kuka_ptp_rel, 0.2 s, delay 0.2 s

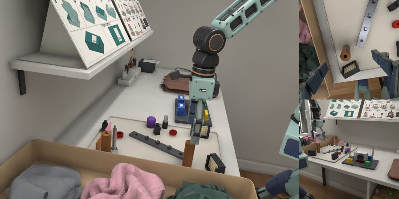R joints -30 23 21 109 -11 50 26, 339 329 151, 1 -1 -100, 50 -86 1, 117. Torso joints 337. Base. Camera 81 995 530, 50 -78 -38, -82 -57 9

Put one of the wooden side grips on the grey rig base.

PTP_REL {A1 -0.05, A2 0.07, A3 0.01, A4 -0.06, A5 -0.02, A6 0.01, A7 0.06}
